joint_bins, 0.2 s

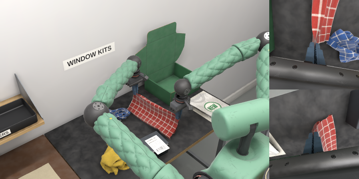R joints -46 133 53 136 106 -69 76, 540 -174 119, 6 0 -100, -1 100 0, 2. L joints 102 9 -99 72 106 -88 63, 867 -134 118, -5 0 -100, -2 100 0, 3. Torso joints 491. Base. Camera -289 776 1223, 63 -50 -59, -62 -78 -2

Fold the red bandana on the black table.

126 123 121 130 120 130 125 0 124 123 128 123 126 130 129 14 128 128 128 128
